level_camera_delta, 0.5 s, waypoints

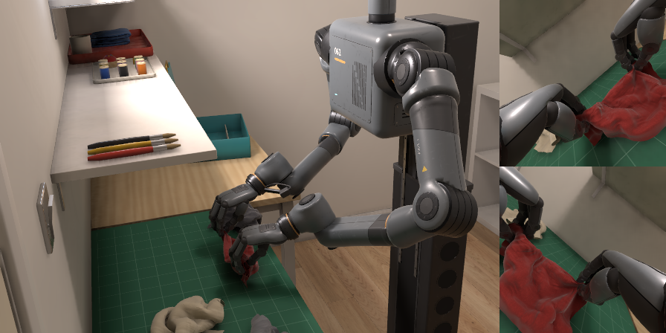R -109 727 1334, -34 92 -17, -83 -38 -40, 0, tips 16 46 121, 25 59 125, 6 58 124, -13 54 121. L -57 735 1176, -40 92 -2, 91 40 7, 0, tips 16 -40 122, 24 -57 124, 6 -58 124, -13 -53 121. Base. Camera 1581, -2 38 93, 100 6 0

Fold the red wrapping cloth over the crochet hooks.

R484519496508500485500t502513494i499488496m500496498r500500500 L487519497502500483499t501495499i500504499m500502499r500500500 B500500500
